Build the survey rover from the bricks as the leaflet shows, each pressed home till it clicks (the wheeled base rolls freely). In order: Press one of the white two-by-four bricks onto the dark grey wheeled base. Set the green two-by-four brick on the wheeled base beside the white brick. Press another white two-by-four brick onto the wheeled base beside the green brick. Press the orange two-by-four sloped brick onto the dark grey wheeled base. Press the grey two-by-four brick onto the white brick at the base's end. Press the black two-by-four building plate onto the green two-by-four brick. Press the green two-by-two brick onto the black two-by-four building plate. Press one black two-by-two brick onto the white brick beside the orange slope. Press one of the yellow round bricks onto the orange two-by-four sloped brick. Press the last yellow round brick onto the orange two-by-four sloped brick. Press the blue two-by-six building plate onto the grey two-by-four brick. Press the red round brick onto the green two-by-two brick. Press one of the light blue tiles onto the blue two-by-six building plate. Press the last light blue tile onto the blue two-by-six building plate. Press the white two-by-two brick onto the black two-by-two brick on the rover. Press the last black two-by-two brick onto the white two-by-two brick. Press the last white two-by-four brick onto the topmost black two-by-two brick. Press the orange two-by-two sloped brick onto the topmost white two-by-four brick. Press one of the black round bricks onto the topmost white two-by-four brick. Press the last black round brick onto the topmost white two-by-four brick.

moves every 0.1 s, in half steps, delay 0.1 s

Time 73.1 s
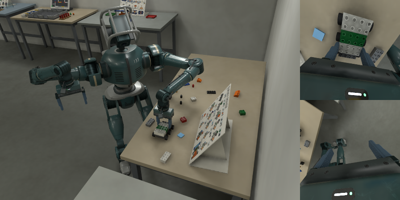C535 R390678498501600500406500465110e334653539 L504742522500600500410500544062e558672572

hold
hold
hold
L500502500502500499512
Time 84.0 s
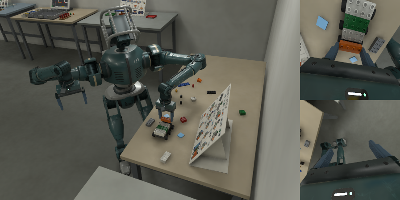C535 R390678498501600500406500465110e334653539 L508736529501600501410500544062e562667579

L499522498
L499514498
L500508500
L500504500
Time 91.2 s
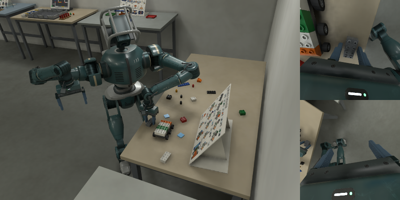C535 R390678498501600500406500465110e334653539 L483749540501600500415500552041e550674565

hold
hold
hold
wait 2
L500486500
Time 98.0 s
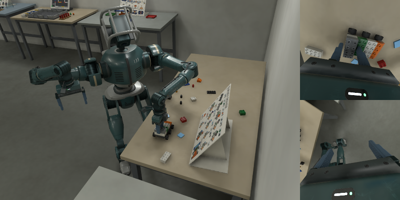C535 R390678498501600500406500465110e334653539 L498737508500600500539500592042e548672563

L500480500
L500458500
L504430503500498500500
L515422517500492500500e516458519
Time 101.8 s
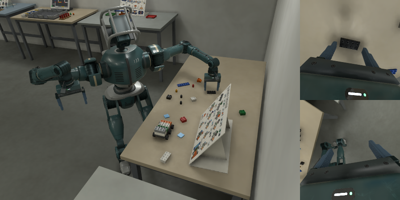C535 R390678498501600500406500465110e334653539 L595746618500600500401500513078e553685680

L503518496
L504522498
L502522499
L500516500
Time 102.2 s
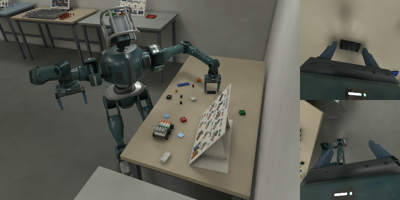C535 R390678498501600500406500465110e334653539 L596749617500600500401500513078e554685679

L500510500
L500504500
hold
L500500500502500499460
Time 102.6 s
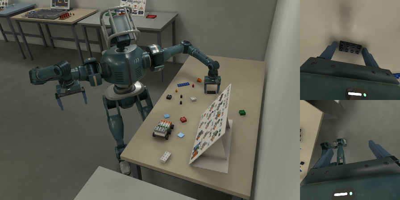C535 R390678498501600500406500465110e334653539 L596751617500600500401500513078e554685679

L500500500502500499460
L500500500500500500460
L500500500498500501460
L500500500500500500490
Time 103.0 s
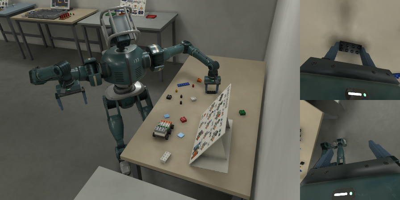C535 R390678498501600500406500465110e334653539 L596751617500600501401500513063e555685678

L500500500500500500490
L500500500500500500490
L500500500
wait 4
L498488496
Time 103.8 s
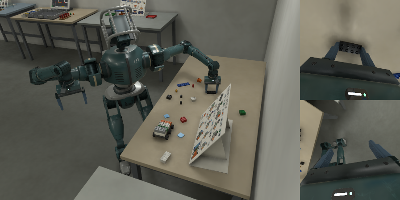C535 R390678498501600500406500465110e334653539 L596751617500600501401500513063e555685679

L490474489
L469466468500502500500e505504493
L449468444500504500500
L435476429500506500500
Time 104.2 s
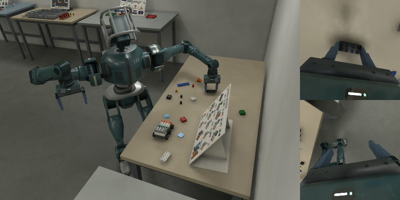C535 R390678498501600500406500465110e334653539 L593747614500600501401500513063e555685678

L426482424501506502500
L425484421501506502500e538492455
L424486419498506501500e540494445
L424486419498506501500e543488437
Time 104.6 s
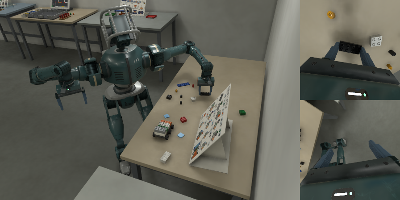C535 R390678498501600500406500465110e334653539 L580742601500600501401500517063e561683671

L425486421501506502500
L425486421501506502500
L425486421498506501500
L425486421498506501500
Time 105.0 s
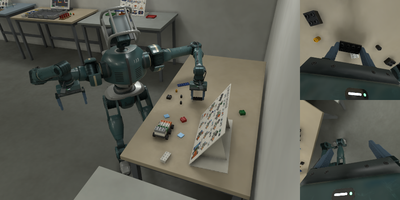C535 R390678498501600500406500465110e334653539 L563739581500600502402500522063e571679655

L424486419500508500500
L425486418501508502500e519468382
L426486420498506501500e508466383
L426484420498506501500
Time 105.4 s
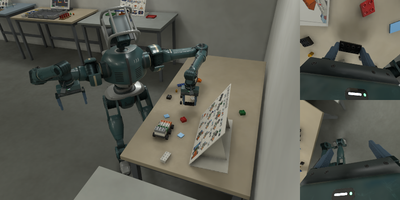C535 R390678498500600500406500465110e334653539 L547736564500600502404500527063e577674632

L425486421500506500500
L426486420500506500500
L426486420498506501500
L426486420498506501500e460478393
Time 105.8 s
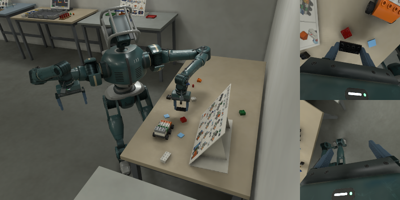C535 R390678498500600500406500465110e334653539 L531733547501600502405500531063e575669606

L425486421498506501500
L426484420498506501500
L426486420500508500500
L430490423500506500500
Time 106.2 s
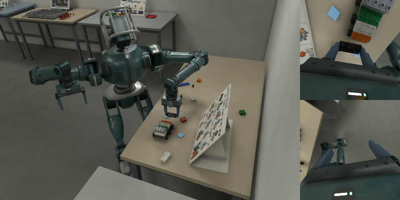C535 R390678498500600500406500465110e334653539 L517731532500600501406500534063e566665584

L433494430498506501500e440494429
L455506453
L478516473497502499500
L494516492
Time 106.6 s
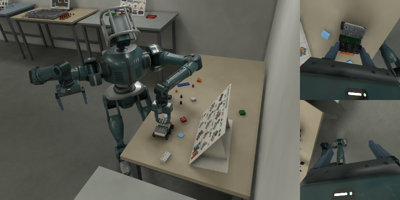C535 R390678498501600500406500465110e334653539 L502729516500600501408500539063e554664569

hold
hold
L502500499
L502502499
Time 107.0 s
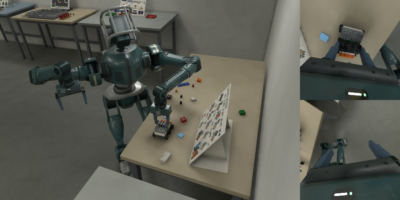C535 R390678498501600500406500465110e334653539 L501731515501600501408500539063e553665568

L503512501
L502522504500502500500
L501526502
L499522498
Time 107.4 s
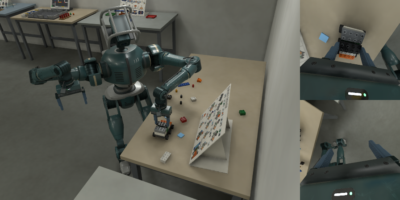C535 R390678498501600500406500465110e334653539 L501733515500600501408500540063e553666568

L499514498
L499508498
L500504500
L500504500
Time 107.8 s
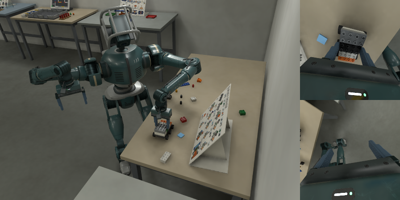C535 R390678498501600500406500465110e334653539 L501737515501600501408500540063e553668567

L500506500
L500506500
hold
hold
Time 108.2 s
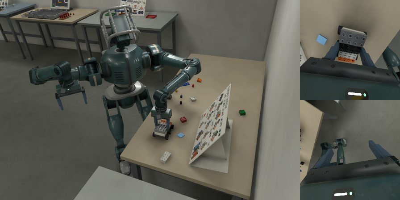C535 R390678498501600500406500465110e334653539 L501737515501600500408500540063e553669567

L501510502
L501516502503500501500
L501524502
L501530502
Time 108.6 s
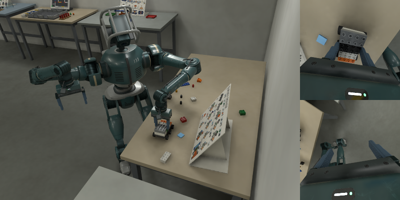C535 R390678498501600500406500465110e334653539 L501738515500600500408500540063e553669567

L502530504
L502524504
L502518504
L502510504
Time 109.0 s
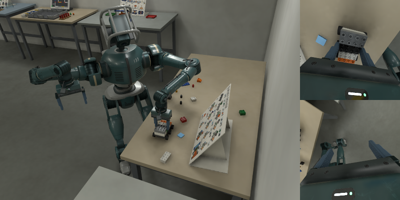C535 R390678498501600499406500465110e334653539 L501738515500600501408500540063e552670567

L502506504
L502502504
hold
hold
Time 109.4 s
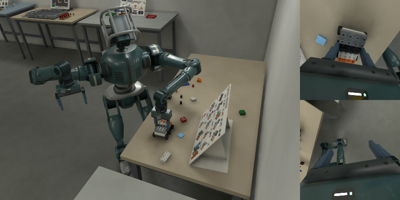C535 R390678498501600500406500465110e334653539 L501738515500600501408500540063e553670567

hold
hold
hold
L500502500500500500510
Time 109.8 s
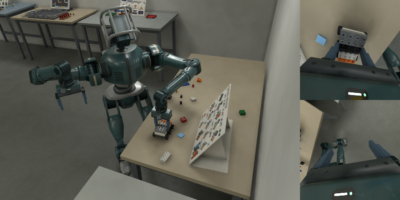C535 R390678498501600500406500465110e334653539 L501738515500600501408500540063e553670567

L500502500500500500506
hold
hold
L500490500
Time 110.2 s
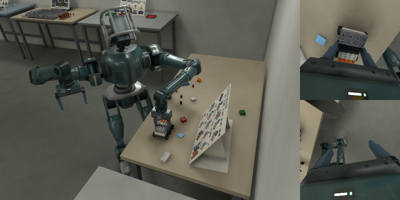C535 R390678498501600500406500465110e334653539 L501739515500600501408500540069e553670567

L500478500
L501454502e500472504
L502426504e503460510
L513420523500498500500e517458525
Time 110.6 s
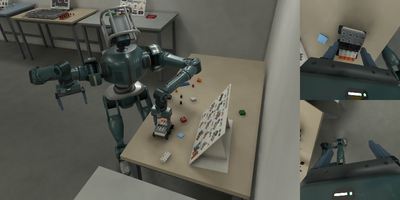C535 R390678498501600500406500465110e334653539 L501734515500600501408500540069e553667568

L529442557500494500500
L544468583502490499478
L552486595503490501500
L556494595501490502500
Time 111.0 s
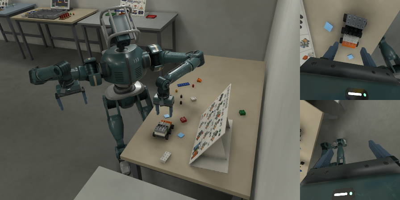C535 R390678498501600500406500465110e334653539 L507721526501600501407500536064e560660577

L562496592500490500500
L568496587502490499500e549506607
L575496582503490501500
L581496577503488501500
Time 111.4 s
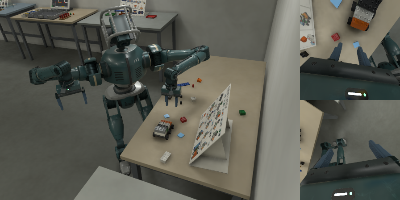C535 R390678498501600500406501465110e334653539 L520720545500600500404500529047e572662598

L586496570500488500500
L594496557500490500500
L600496547502490499500
L607496538502488499500
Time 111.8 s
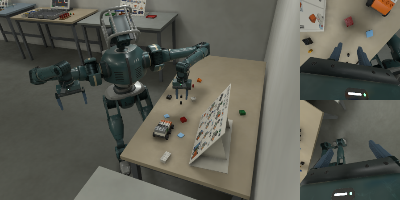C535 R390678498501600500406501465110e334653539 L537719559499600500402499521047e577668623

L609496528501488497500
L611498518501490497500
L612498507499492498500
L614496497500492500500
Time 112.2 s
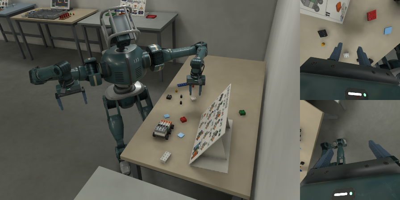C535 R390678498501600500406501465110e334653539 L560718566500600501401500514047e576673638

L612496489502492499500
L611498482501492497500
L610498476501492497500e502484468
L611496472499492498500
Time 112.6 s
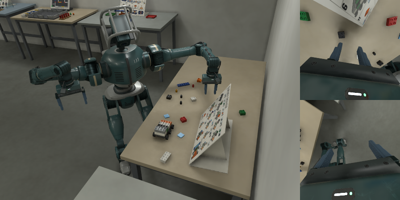C535 R390678498501600500406500465110e334653539 L583717564499600501400499508047e576673638

L611494469498492496500
L610498470500494496500
L610498470501494497500
L601498470499494498500
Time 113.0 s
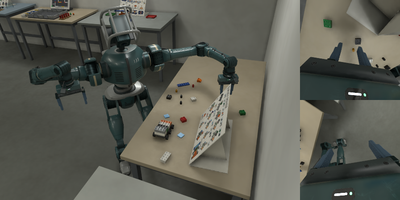C535 R390678498501600500406500465110e334653539 L606716559499600501400499502047e577670627

L589498473498494496500
L579498476500494496500
L566514480
L550542485501498497500
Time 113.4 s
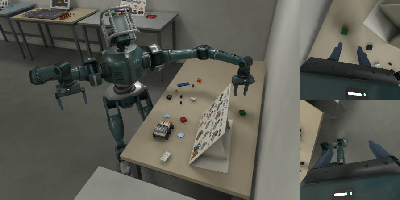C535 R390678498501600500406500465110e334653539 L625716554499600500400499498047e576668610

L531564490
L514574493
L505576496
L502578499
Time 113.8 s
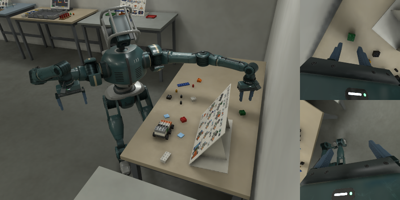C535 R390678498501600500406500465110e334653539 L632727552499600500400499497047e573673598

L499566498
L500550500
L500528500
L500512500
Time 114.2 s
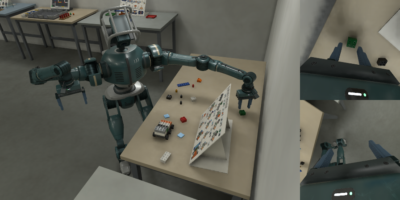C535 R390678498501600500406500465110e334653539 L632741551500600501400500497047e573680597

hold
hold
L500500500
L497506499
L494512496498498501500e503498505
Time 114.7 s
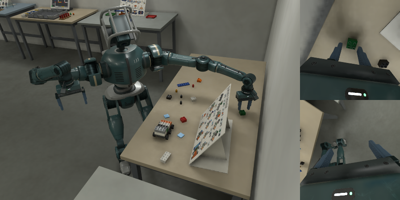C535 R390678498501600500406500465110e334653539 L632743551500600500400500497047e573680597

L494524496e501502502
L495530498
L497528499
L500518500
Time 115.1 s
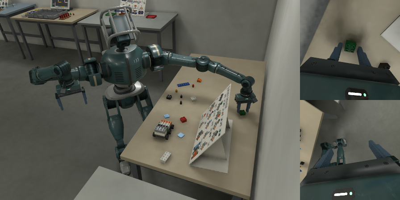C535 R390678498501600500406500465110e334653539 L630748551499600500400499496047e573681598

hold
L500502500
hold
L500500500500500500460
L500500500500500500460
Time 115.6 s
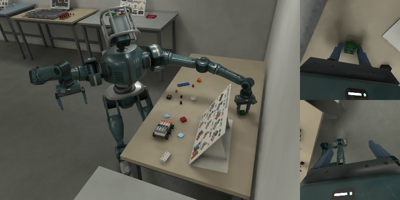C535 R390678498501600500406500465110e334653539 L630750551499600500400499496047e573683597

L500500500500500500460
L500500500500500500466
hold
hold
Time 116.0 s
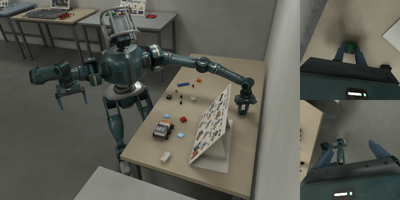C535 R390678498501600500406500465110e334653539 L630750551499600500400499496030e573683597

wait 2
L500486500
L500466500
L500436500
L499414498
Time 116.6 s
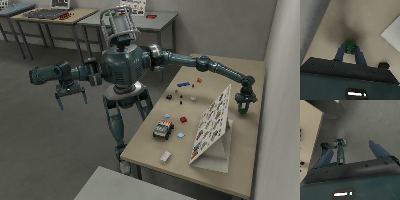C535 R390678498501600500406500465110e334653539 L631745551499600500400499496030e573681598

L500398500
L498392501
L498388501
L497390499
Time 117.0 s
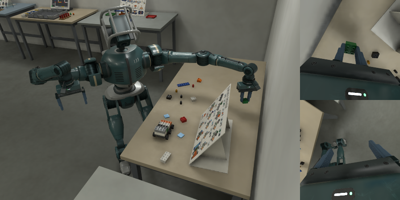C535 R390678498501600500406500465110e334653539 L631726551500600499400499496030e574672600

L487394502e490446498
L474408506
L458446514501502502500
L443486516501504502500
